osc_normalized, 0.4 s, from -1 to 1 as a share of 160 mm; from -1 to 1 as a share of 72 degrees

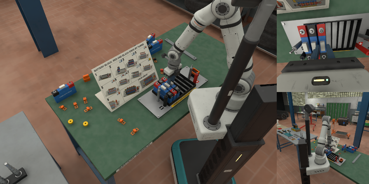R 270 297 132, 0 0 -100, 59 -81 0, 24. Base. Camera -640 568 1117, 65 -5 -76, -8 -100 -1

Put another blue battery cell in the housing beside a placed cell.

[0.466, -0.008, 0.174, 0.000, 0.000, 0.000, 0.42, 0.000, 0.000, 0.000]
